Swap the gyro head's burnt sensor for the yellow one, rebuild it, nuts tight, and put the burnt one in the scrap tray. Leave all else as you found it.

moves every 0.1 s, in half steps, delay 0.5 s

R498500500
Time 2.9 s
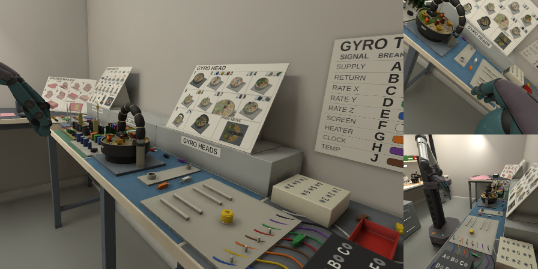C513 R421525337500600500569500572096t515488623i521606624m504606625r487607622l472604602e335419320

hold
Ri501500500r500489501l500498501
Ri502500500m501500500r500458494l502476507
Ri502500500m502500500r502437467l506446496
Rm502500500r503450448l507439468
Rl505462455
Rl501489465
Rl500500486
Rr500501495l501500495
R500498502l501501497
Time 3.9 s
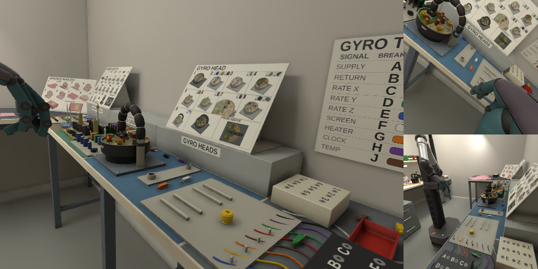C513 R421525337500600500569500572096t515488623i523605624m505606625r488550602l476562605e335419320

R500496506500498500500r500500498l501500499
R502492516500494500500r500500499l500501499
R505488530500490500500
R509484546500488500500e511498520
R510480558502484500500e513498528
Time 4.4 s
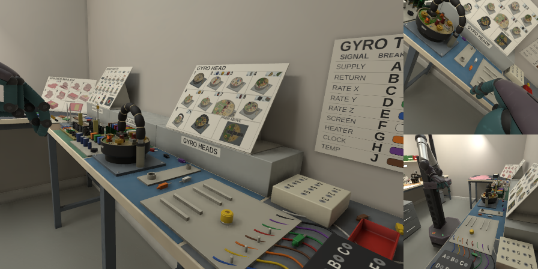C513 R421525337500600500569500572096t515488623i523606624m506606625r490540568l479538562e335419320

R510476572502480500500e515498534
R508472584502476500500e515498536
R507466598502472500500e517498540
R503462608502468500500e515496544
R497458618500466500500e513496548
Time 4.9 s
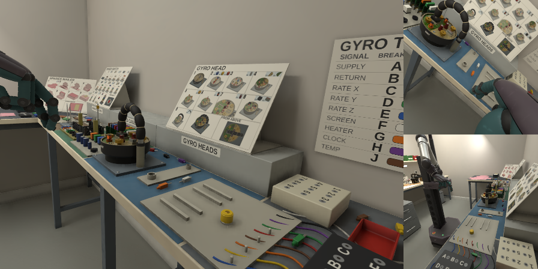C513 R422523343500600500565500576096t515488623i523606624m506606625r490540566l479539560e336419321

R490454628500462500500e510496552
R480450635502462500500e506496556
R470446641502460500500e502496558
R460444643502458500500e498496558
R450442644500456500500e494498556
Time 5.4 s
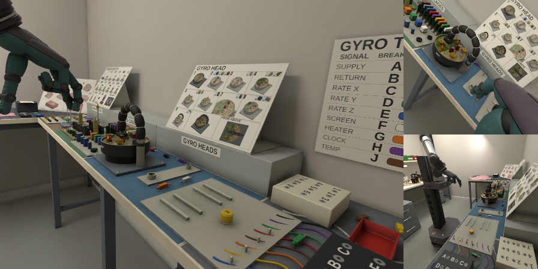C513 R424517363499600501548499588096t515488623i523606624m506606625r490540566l479539560e340419329

R440442640500458500500e490498556
R432440634500458500500e486496554
R424440628502458500500e482496553
R417440620502458500500e479496549
R413442611500460500500e477498543
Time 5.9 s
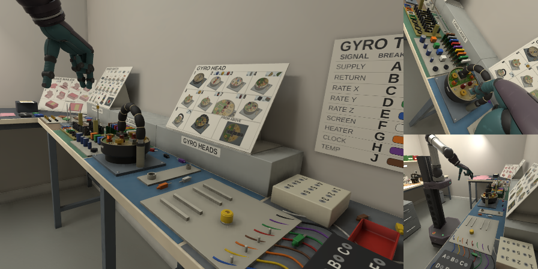C513 R419506393499600501520499598096t515488623i523606624m506606625r490540566l479539560e341418341

R411444601500464498500e475498539
R411450589500466498500e475498535
R414454577500468500500e477498531
R420458564500472500500e479498527
R429462552500476500500e481498523
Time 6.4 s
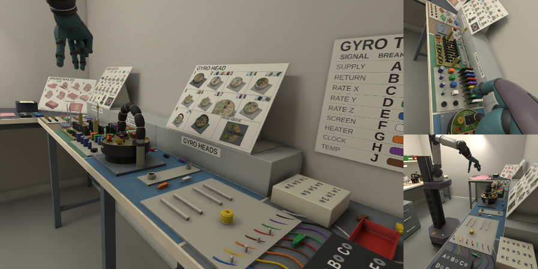C513 R404493422499600501488499599096t515488623i523606624m506606625r490540566l479539560e338417353

R439468542500480500500e482498517
R451474531500484500500e486500512
R463482521500488500500e490500510
R476488511500492500500
R488492504
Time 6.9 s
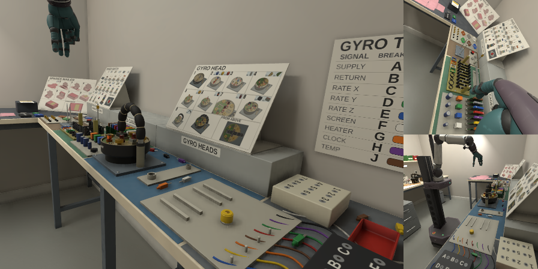C513 R386483441500600500464500593096t515488623i523606624m506606625r490540566l479539560e333416361

hold
hold
hold
hold
hold
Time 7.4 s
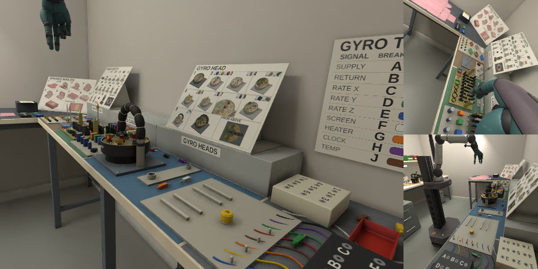C513 R377478447500600500455500589096t515488623i523606624m506606625r490540566l479539560e329416363

R500498494
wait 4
B503495500
B510487500
B517476500
B524466500
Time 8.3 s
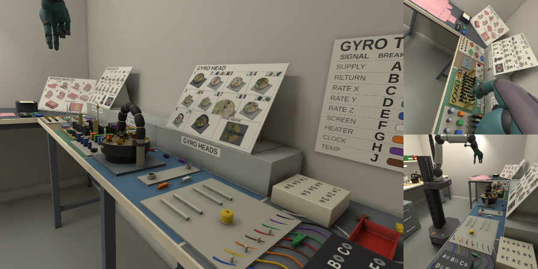C513 R377478447500600500454500589096t515488623i523606624m506606625r490540566l479539560e329416363

B530457499
B535452499
B537448500
B538446500
B538447500
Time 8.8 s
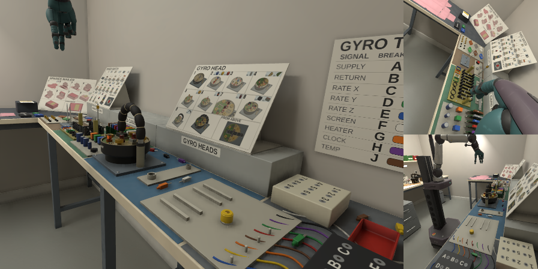C513 R384478446500600500454500589096t515488623i523606624m506606625r490540566l479539560e335416363

B536450499
B533454499
B528461500
B522469500
B514479500
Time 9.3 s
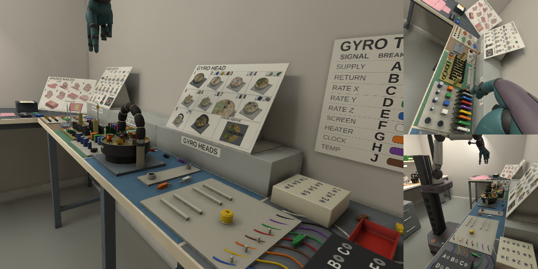C513 R417478441500600500455500589096t515488623i523606624m506606625r490540566l479539560e366416358

B507490500
hold
hold
hold
hold
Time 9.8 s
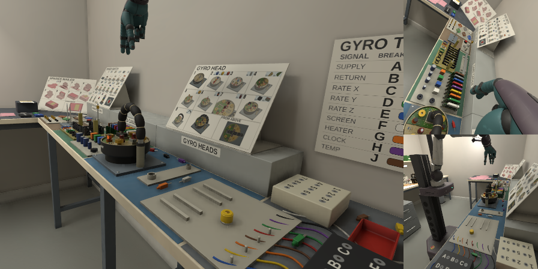C513 R443478437500600500455500589096t515488623i523606624m506606625r490540566l479539560e394416354

hold
hold
hold
R500500498
R500510498e500512500
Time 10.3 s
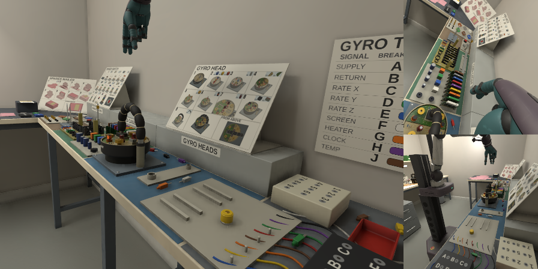C513 R444478437500600500455500589096t515488623i523606624m506606625r490540566l479539560e397416353

R500528498e500530500
R498546496e500546500
R498560496e502554500
R500564496e502554502
R500558498e502552502
R500550498e500550502
R500544498e500550500
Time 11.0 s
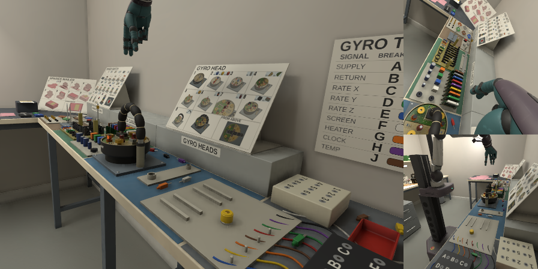C513 R444480437500600500455500589096t515488623i523606624m506606625r490540566l479539560e397418354

R500534496e500550500
hold
hold
hold
hold
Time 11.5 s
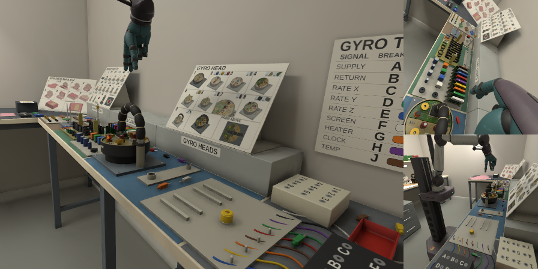C513 R444493437500600500455500589096t515488623i523606624m506606625r490540566l479539560e397429354

R500502498
hold
R498502498500506500500t500506501i500491501m500493500
R498510500500532500500t500512501i500485501m500488500
R496520500500562500500t500512501i501486500m500488500
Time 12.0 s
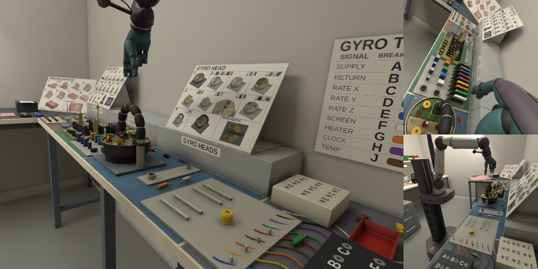C513 R444497437500600500455500589096t515488623i523606624m506606625r490540566l479539560e397436353

R496532500500594500500t500513500i501489500m500488500
R496536500500612498500t500512500i500488500m500488500
R498536502502612498500t500513500i500487500m500488500
R496532502502604498500t500512500i500495500m500488500
R498530502502594498500t500504500i500496500m500495500e458496493
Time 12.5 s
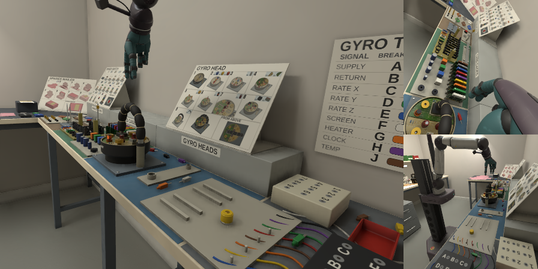C513 R445499437500600499464501593083t515497624i523593626m506597625r490540566l479539560e396435353

R496528502500588498500t500503500m500495500
R498524502500576498500t500499500i500499500m500499500
R500514502502550498500t501511498i499495499m500494498r500500498l500500498
Rt500502500i500499500m500499500r500500499l500500499
R500500498500508498500r500500501
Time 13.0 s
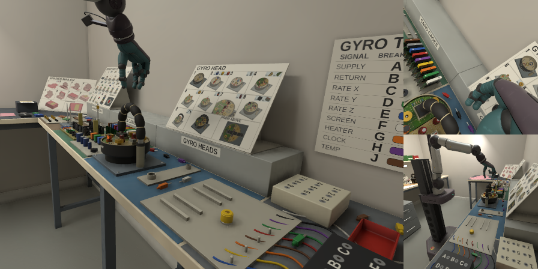C513 R444506437499600499540501592048t515515624i524578625m506579625r490540566l479539560e383432345

Rr500500501l500500501
hold
hold
hold
hold
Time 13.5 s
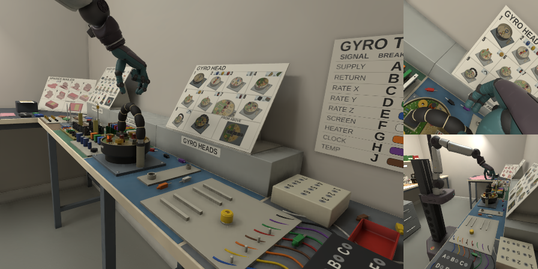C513 R444510438499600501574500568039t516520624i523574625m506575625r490540565l479539559e378432347

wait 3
R502520494514500486500
R502540492523502473500
R498548492525500471500
R494542496519498481500
R496534498
R498532496
R500528496502500498500
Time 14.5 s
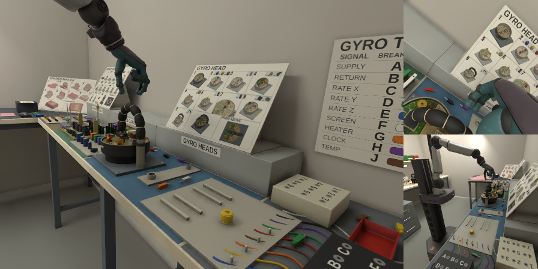C513 R444511438502600501574498567043t515518624i524575625m506576625r490540566l479539560e378431347

R500526498t500506500i500495500m500495500
R500518498
Ri500495500m500495500
Rt500504500i500495500m500495500
Rt500504500i500495500m500495500
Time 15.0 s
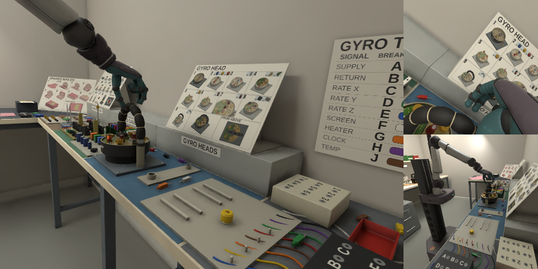C513 R444520438515598514572480566043t515518624i524575625m506576625r490540566l479539560e376431346

Rt500504500i500495500m500495500
Rt499500500i500495500m500495500
Rt500499500i500495500m500495500
Rt500502500i500499500m500499500
Rt502523494i499491497m500492496r500500498l500500499
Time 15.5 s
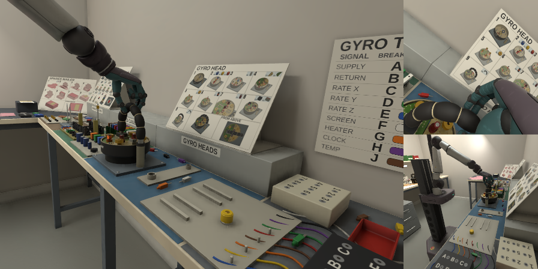C513 R444524438515598514572479566030t515524624i524569625m506569625r490540566l479539560e376432348

Rt505541483i497482493m499483491r500500497l501500497
Rt507551471i496475488m499476486
R500498498500500500500r500500497l501501497
Rt507549471i496474488m500475487r500500497l501500497
Rr500500497l500500498
